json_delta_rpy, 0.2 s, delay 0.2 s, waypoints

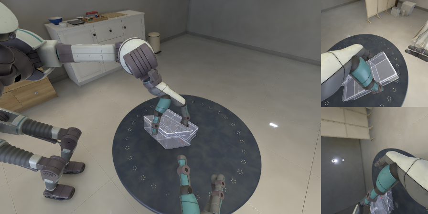R 914 -333 888, 21 96 19, 78 -4 -63, 119, tips 22 -14 152, 30 129 154, 5 130 155. L 833 -162 865, -7 -49 -87, -88 -38 29, 96, tips 21 0 153, 29 -117 155, 6 -116 155. Camera 813 -525 1285, -3 75 -66, 100 3 -1

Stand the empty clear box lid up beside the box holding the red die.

{"right": {"position": {"x": 0.4, "y": -0.2, "z": -0.7}, "rotation": {"roll": -0.3, "pitch": 0.2, "yaw": -0.1}, "thumb": {"thumb_x": 0.3, "thumb_y": 0.3, "thumb_z": 0.6}, "index": {"index_x": 0.0, "index_y": 1.5, "index_z": 0.2}, "middle": {"middle_x": 0.1, "middle_y": 0.2, "middle_z": 0.0}}, "left": {"position": {"x": -40.1, "y": -1.6, "z": -50.0}, "rotation": {"roll": 17.7, "pitch": -2.2, "yaw": -2.1}, "grip": 0.68, "thumb": {"thumb_x": 3.0, "thumb_y": -24.0, "thumb_z": 1.0}, "index": {"index_x": -0.4, "index_y": 16.1, "index_z": 1.2}, "middle": {"middle_x": 0.1, "middle_y": 7.0, "middle_z": -0.1}}}
